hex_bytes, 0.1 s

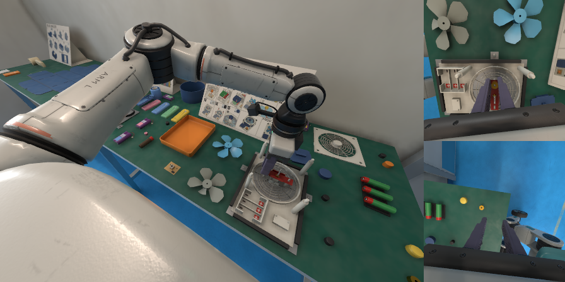R 413 310 -47, 0 100 0, -51 0 -86, 40. L 175 391 256, 0 100 0, 38 0 93, 18. Base. Head 32 46. Camera 446, 0 72 70, 100 0 0

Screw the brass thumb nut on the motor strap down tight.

800800800800800800AF87FA8188008007FFA4EFFF800800800800800
